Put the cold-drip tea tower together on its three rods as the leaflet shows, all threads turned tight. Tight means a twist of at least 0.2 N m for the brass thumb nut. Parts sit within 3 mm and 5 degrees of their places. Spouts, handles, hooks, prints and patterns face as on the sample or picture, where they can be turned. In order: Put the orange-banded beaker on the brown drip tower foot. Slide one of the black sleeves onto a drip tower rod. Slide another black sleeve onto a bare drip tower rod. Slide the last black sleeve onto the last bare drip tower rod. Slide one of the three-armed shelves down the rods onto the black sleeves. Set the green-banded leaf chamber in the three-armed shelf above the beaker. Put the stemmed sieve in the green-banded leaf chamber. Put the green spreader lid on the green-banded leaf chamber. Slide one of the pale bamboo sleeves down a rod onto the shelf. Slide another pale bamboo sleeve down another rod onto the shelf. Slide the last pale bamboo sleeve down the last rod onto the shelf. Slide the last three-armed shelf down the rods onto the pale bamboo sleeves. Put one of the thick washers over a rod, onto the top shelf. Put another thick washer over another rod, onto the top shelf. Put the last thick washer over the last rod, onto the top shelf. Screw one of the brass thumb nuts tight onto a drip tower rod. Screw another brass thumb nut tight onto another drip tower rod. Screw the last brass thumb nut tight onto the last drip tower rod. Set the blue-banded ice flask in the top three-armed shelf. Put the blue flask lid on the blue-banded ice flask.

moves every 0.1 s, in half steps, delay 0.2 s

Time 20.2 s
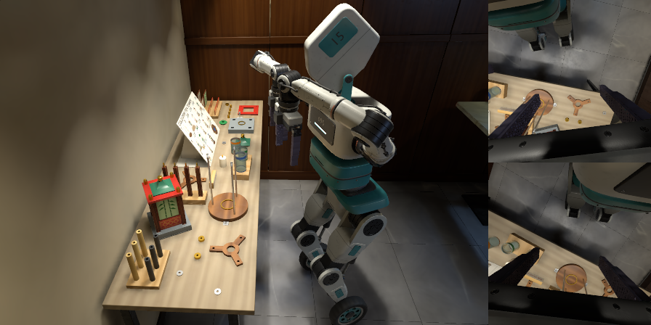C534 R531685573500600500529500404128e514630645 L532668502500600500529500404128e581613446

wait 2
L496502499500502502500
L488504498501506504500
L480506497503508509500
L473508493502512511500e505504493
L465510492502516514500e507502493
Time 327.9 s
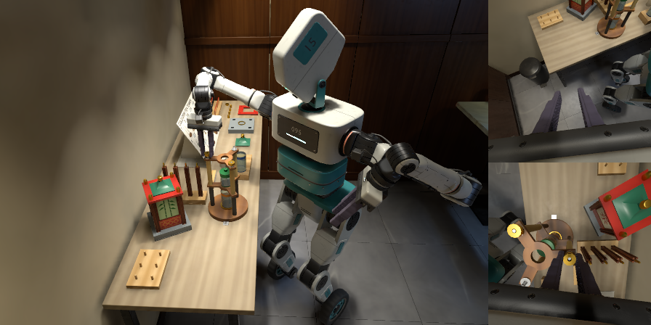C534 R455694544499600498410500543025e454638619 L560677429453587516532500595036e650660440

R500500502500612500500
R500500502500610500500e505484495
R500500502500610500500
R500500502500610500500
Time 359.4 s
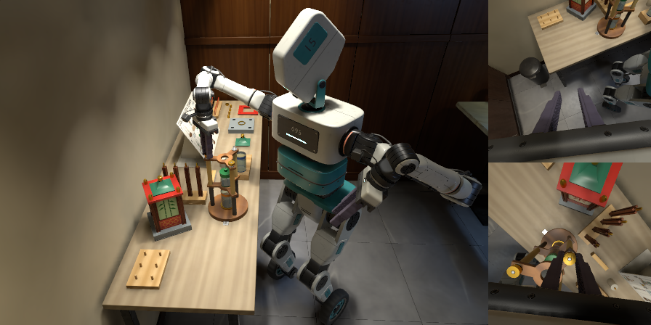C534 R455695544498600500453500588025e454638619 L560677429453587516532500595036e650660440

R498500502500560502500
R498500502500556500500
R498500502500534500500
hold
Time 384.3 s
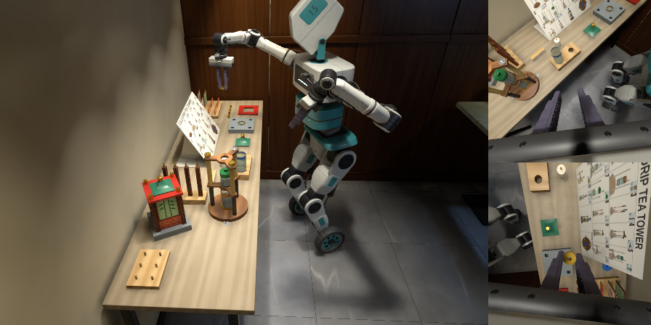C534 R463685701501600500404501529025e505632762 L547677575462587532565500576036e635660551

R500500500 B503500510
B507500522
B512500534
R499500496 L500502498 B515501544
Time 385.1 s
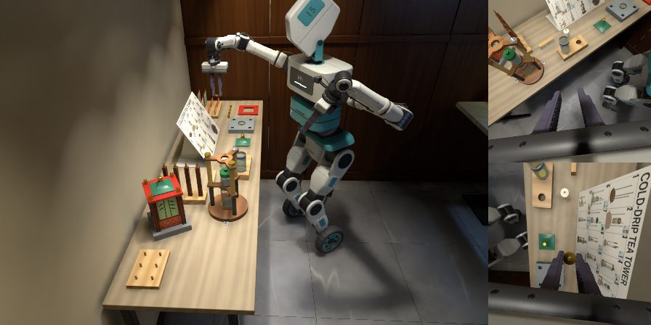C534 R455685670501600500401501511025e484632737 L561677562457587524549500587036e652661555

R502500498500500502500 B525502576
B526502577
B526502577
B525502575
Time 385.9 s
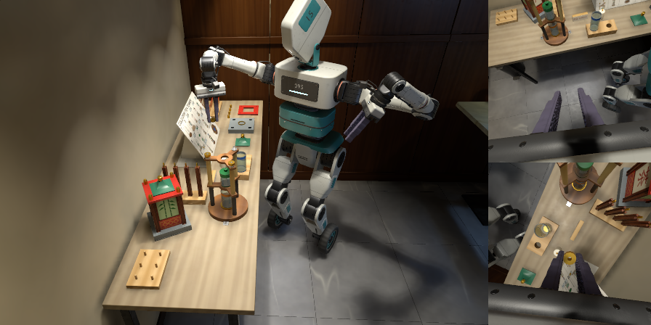C534 R459685595500600500406500467025e456632669 L601677544450587503507500600036e686661578

R500498502 B513501539
B510500529
L498500502 B506500518
R497500504 L496498501
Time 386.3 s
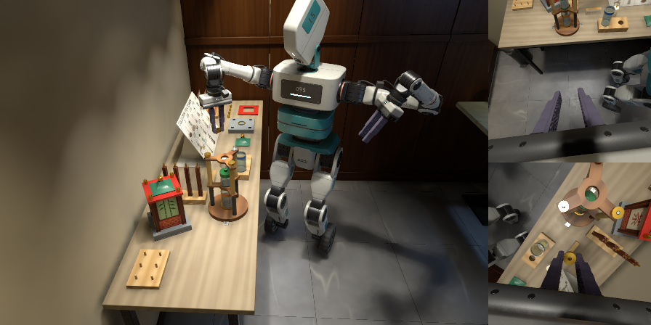C534 R466685575500600500411500455025e454632648 L614677542450587497494500600036e694661586

hold
L500500500
hold
hold
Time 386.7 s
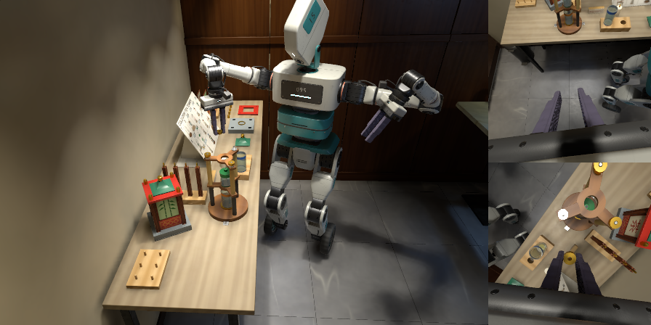C534 R466685574500600500411500454025e453632647 L614677542450587496493500600036e694660587

hold
R502500498
R512504490500494500500
R525508476500488500500
R539512460500480500500
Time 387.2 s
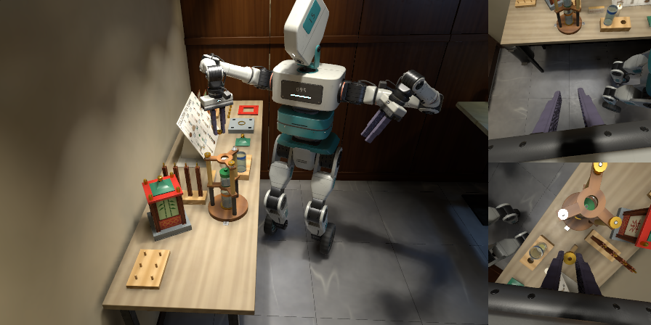C534 R466685574500600500411500454025e454632646 L614677542450587496493500600036e694660587

R551514450500474500500
R549514454500474500500
R539512464498480500500
R522506479498488500500
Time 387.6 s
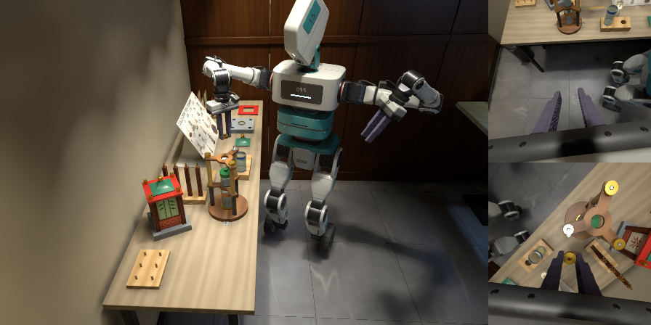C534 R476687565500600500420500440025e459633635 L615677542451587496493500600036e694660587

R510502490
hold
hold
hold
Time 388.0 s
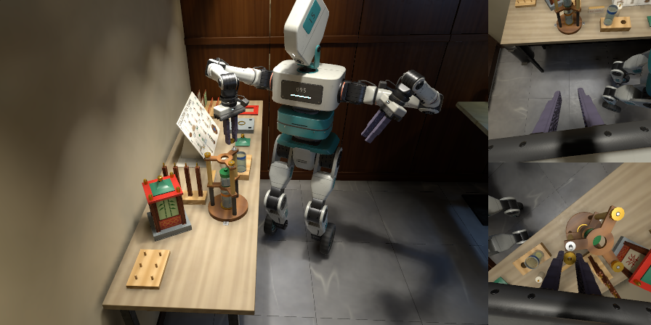C534 R480689561500600500425500434025e461633633 L614677542450587496493500600036e694660587

hold
R503500496
R505502493
R507502493
R505502493
R505502493
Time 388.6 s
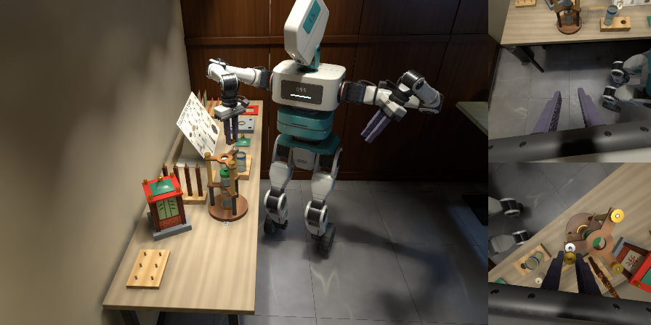C534 R481689560500600500425500434025e462634632 L614677542450587496493500600036e694660587

R505504493
R505506495
R503506496
R500508498
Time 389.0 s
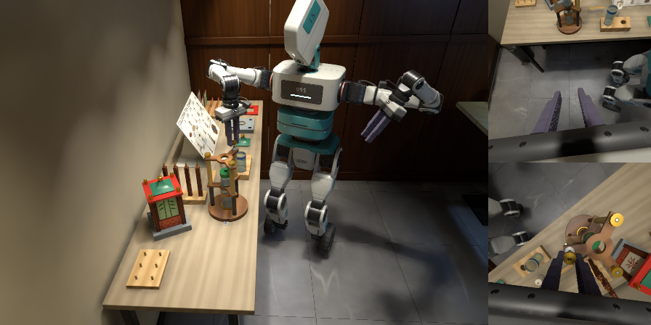C534 R482690558500600500425500434025e463634630 L614677542450587496493500600036e694660587

R500510500
R500512502
R500512502
R500512500
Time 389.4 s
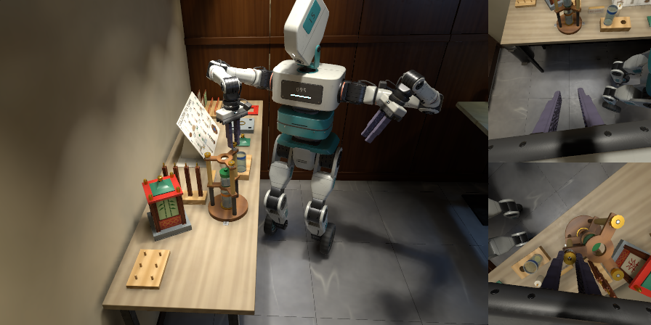C534 R482692558500600500425500434025e463635630 L614677542450587496493500600036e694660587

R500510500
R500506500
hold
hold
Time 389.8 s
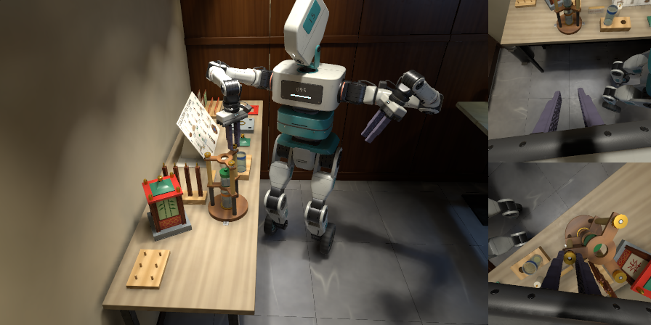C534 R482694558500600500425500434025e462636630 L615677542450587496493500600036e694660587

R500500500
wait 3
R500502500500546500500
R500504500500592500500
R500504500500608500500
R500504500500608500500
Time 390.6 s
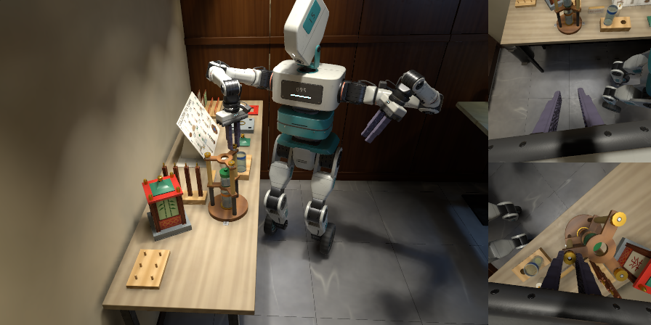C534 R482694558500600500411500454025e462635630 L615677542450587496493500600036e694660587

R500504500500610500500e506484503
R498504500500610500500
R498504500500610500500
R498504500500610500500
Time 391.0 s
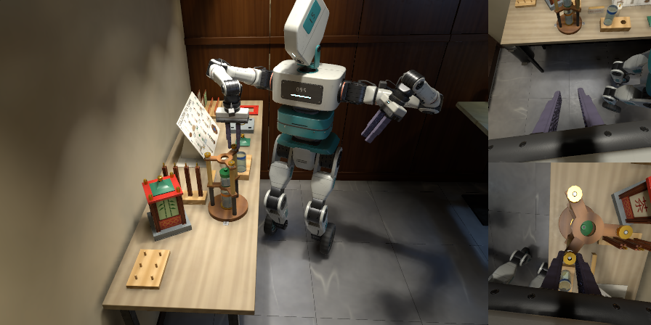C534 R482694558500600500406500533025e464632631 L615677542450587496493500600036e694660587

R498504500500610500500
R498504502500610500500e508482503
R496504501500610500500
R496504501500610500500
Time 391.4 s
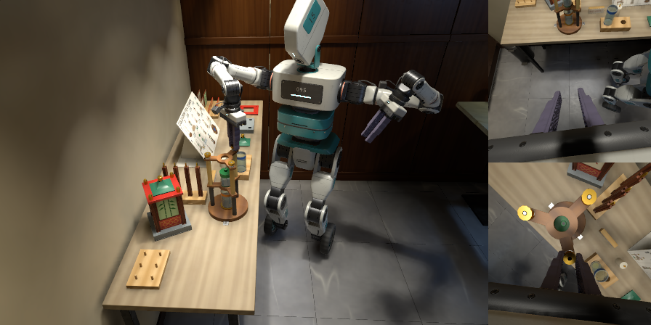C534 R483694558500600500461500592025e465629631 L615677542450587496493500600036e694660587

R496504501500610500500
R495504503502610500500
R497504504502610500500
R497504504502602500511e516480501
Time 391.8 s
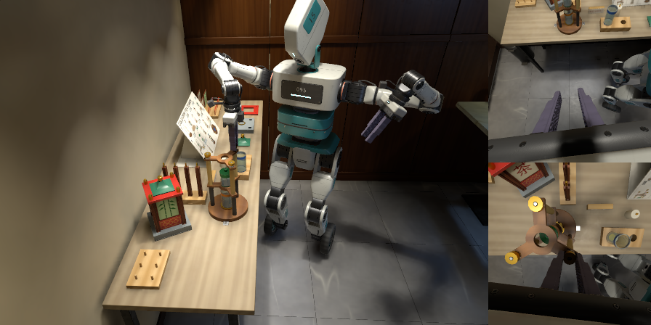C534 R483694558500600499541500591025e467626632 L615677542450587496493500600036e694660587

R497504504502564500500
hold
R498502502502504500500
hold
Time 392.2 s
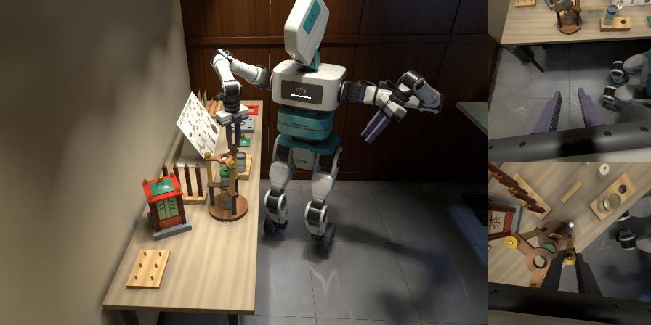C534 R482694558500600500585500552036e469623632 L615677542450587496493500600036e694661587

hold
hold
hold
hold
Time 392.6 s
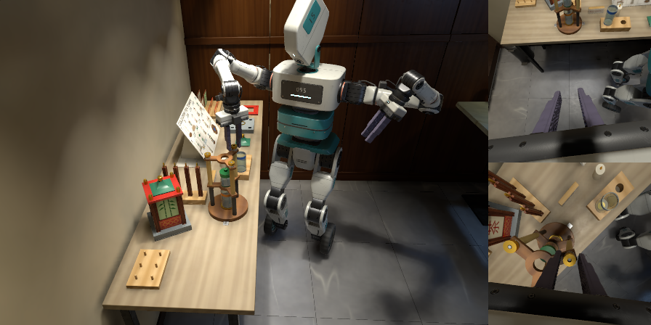C534 R482694558500600501585500552036e469623632 L614677542450587496493500600036e694661587

hold
R500500498
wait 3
R500500500500454500500
R500500500500406500500
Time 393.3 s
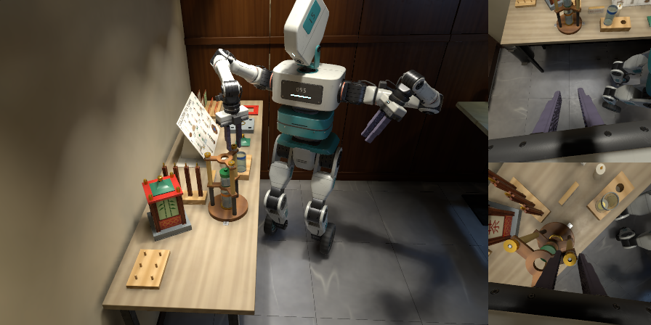C534 R482694558500600501585500552036e469623631 L614677542450587496493500600036e694661587

R500500500500390500500
R500500500500390500500
R500500500500390500500
R500500500500390500500
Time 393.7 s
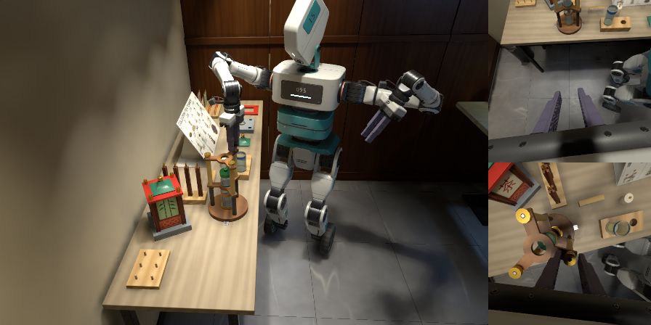C534 R482694558500600500526500597036e467627631 L614677542450587496493500600036e694661587

R500502500500390500500
R500500500500390500500
R500500500500390500500e494510499
R500500500500390500500
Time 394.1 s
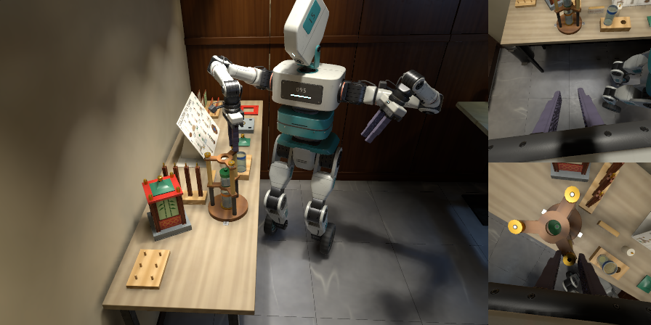C534 R482694558500600500446500584036e465631631 L614677542450587496493500600036e694661587

R500500500500390498500
R498500500500390498500
R498500500500390500500
R500500500500390500500e496510499
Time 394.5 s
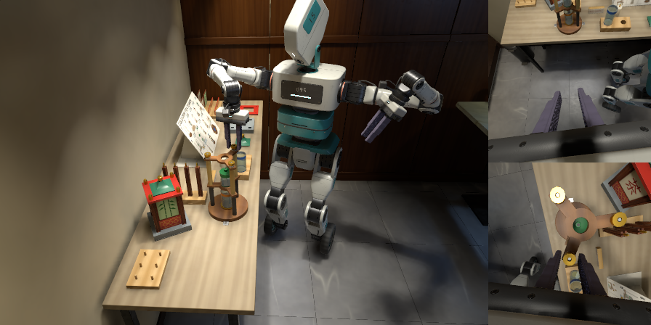C534 R482694558500600500401500517036e463634630 L614677542450587496493500600036e694661587

R502500500500388500500
R500500500500388500500
R500502500500390500500
R500500500500390500500
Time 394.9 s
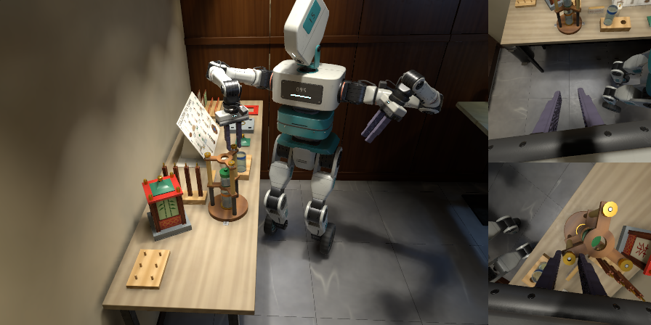C534 R482694558500600500422500438036e462636630 L615677542450587496493500600036e694660587

R500500500500390500500e498506498
R500500500500390500500
R500500500500390500500
R500500500500390500500
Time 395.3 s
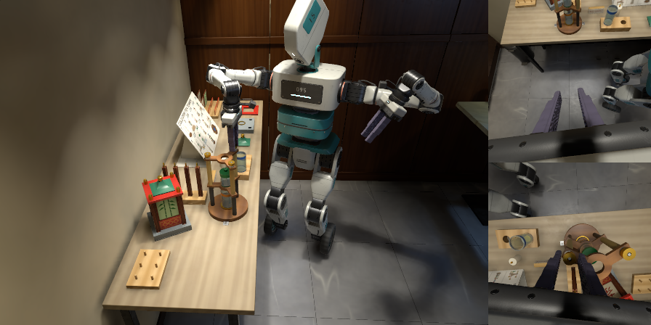C534 R482694558500600500493500400036e462638629 L615677542450587496493500600036e694660587

R500500500500390500500
R500500500500390500500
R500500500500390500500e500504498
R500500500500390500500
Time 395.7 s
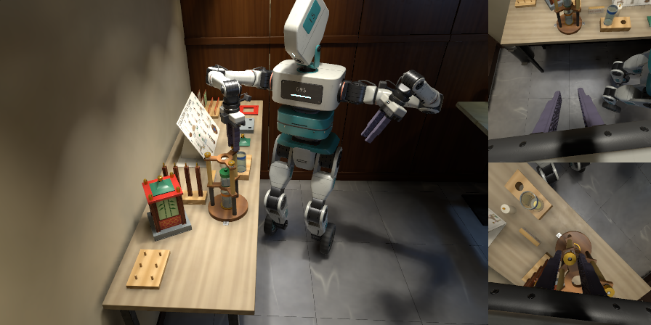C534 R482694558500600500569500428036e461641629 L614677542450587496493500600036e694660587

R500500500500390500500
R500502500500396500500
R500500500500436500500
R500500500500478502500
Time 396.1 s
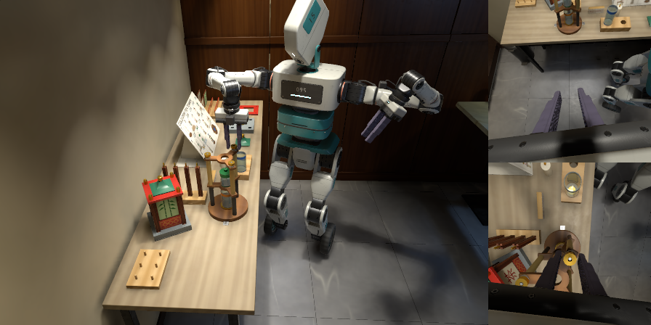C534 R482694558501600500600499501036e461643628 L614677542450587496493500600036e694660587

hold
R500500500500500500483
R500500500
hold
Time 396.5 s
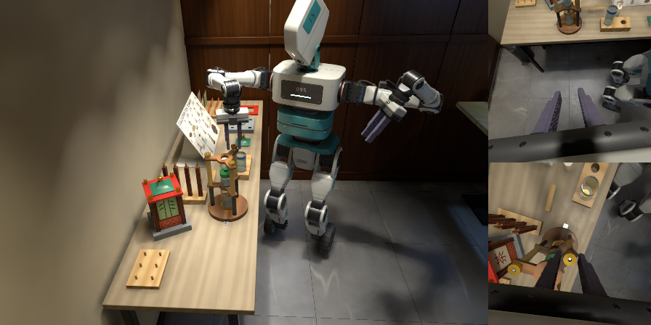C534 R482694558500600500599500511036e461643628 L615677542450587496493500600036e694660587

hold
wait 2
R498500500500500500493
hold
hold
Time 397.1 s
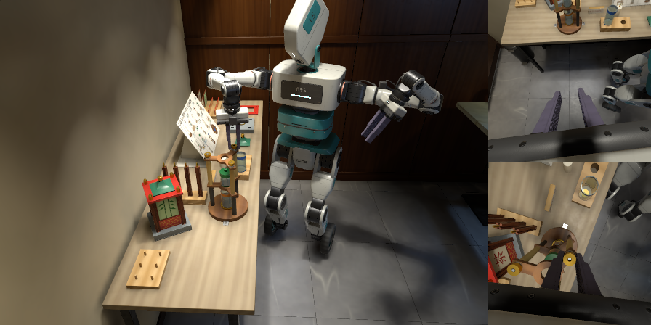C534 R482694558500600500599500511025e461643628 L615677542450587496493500600036e694660587

R498500500500546500500
R498500500500592500500
R498500500500610500500e502488502
R498500500500612500500
R498500500500612500500
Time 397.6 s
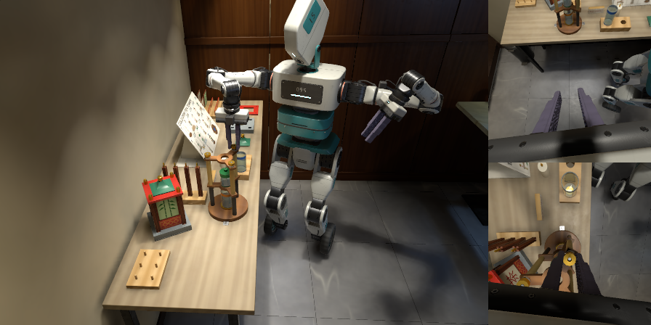C534 R482694558501600500591500458024e461642629 L615677542450587496493500600036e694660587

R498500500500612500500
R498500500500612500500e504484503
R498500500500610500500
R498500500500610500500
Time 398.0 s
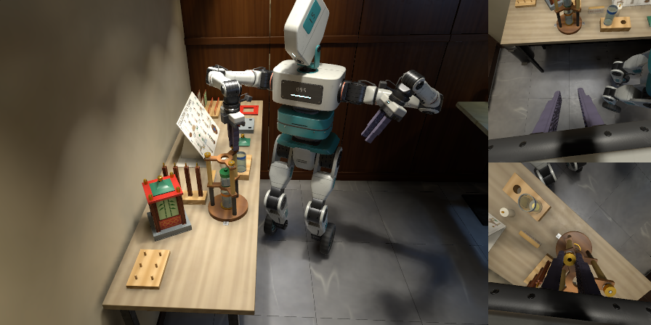C534 R482694558500600500530500404024e461639629 L615677542450587496493500600036e694660587

R498500500500612500500
R498500500500612500500
R498500500500612500500
R498500500500612500500
